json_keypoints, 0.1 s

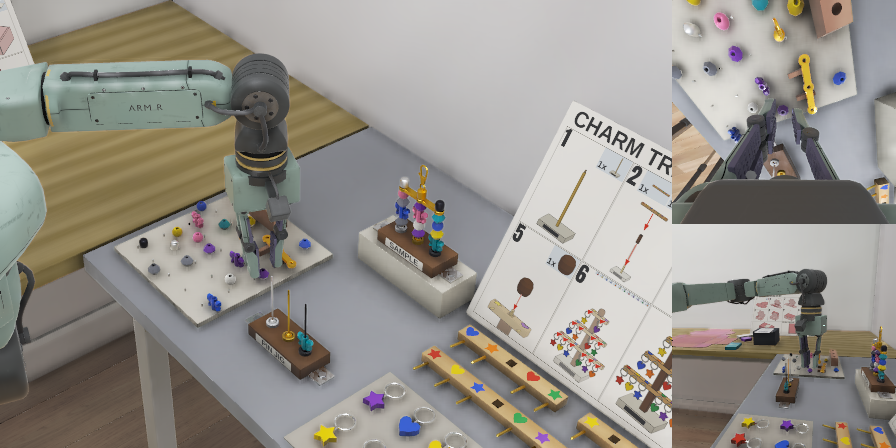R 696 17 47, 0 0 -100, 79 -61 0, 20. Base. Camera -168 -657 935, 67 43 -61, 56 -83 2
{"arm": {"points": [696.0, 16.9, 166.9, 680.2, 29.6, 46.9, 712.4, 5.0, 46.9]}, "base": [0.0, 0.0, 0.000]}

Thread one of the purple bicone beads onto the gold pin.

{"arm": {"points": [694.9, 16.9, 153.9, 679.2, 29.5, 33.9, 711.4, 5.0, 33.9]}, "base": [-0.2, 0.0, 0.000]}
